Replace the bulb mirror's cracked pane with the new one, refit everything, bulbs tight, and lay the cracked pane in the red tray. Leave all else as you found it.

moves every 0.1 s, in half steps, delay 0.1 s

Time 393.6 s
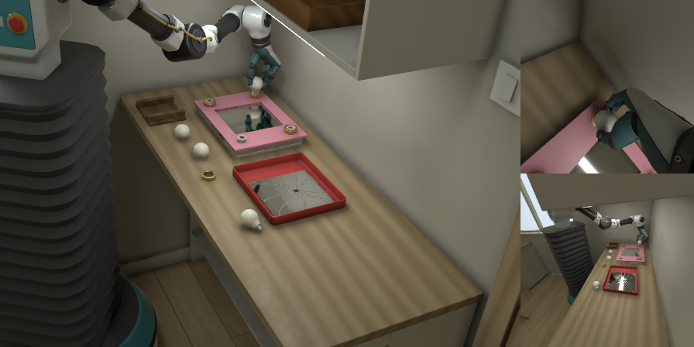C533 R510732740468593480579538549034t515523624i525572626m506573625r490540559l479539554e457674672

R499494492500620498500r500501499l500501499
R497494492500620498500
R497494492500620498500
R495494491500622498500r500501499l500501499
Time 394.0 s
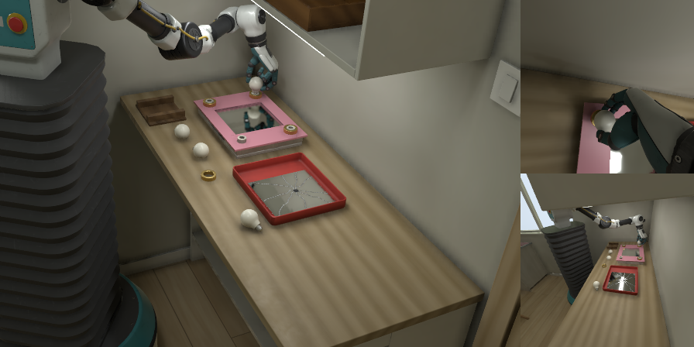C533 R510733740464593509590537477034t516523624i525572626m506572625r490540558l479540552e454672677

R495494493500606498500t501516496i498490498m500492497
R495494493500566498500t500504500i500498500m500498500r500499500l500499500
R496494496t500499500i500502500m500502500r500499501l500499501
Rt501497500i500504500m500503500
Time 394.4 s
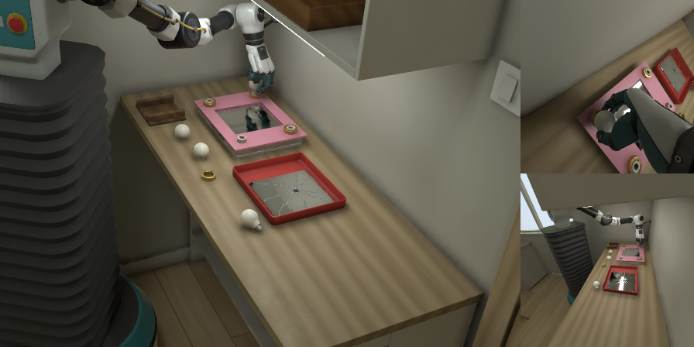C533 R510733740475593528562537431036t515521624i525572626m506573626r490540557l478540552e453668681

Rt501494500i500507500m500506500r500500501
Rt501490500i499509500m500509500r500500502l501500502
Rt500493500i499506500m500506500r500501505l500501504
Rm501503500l501499505
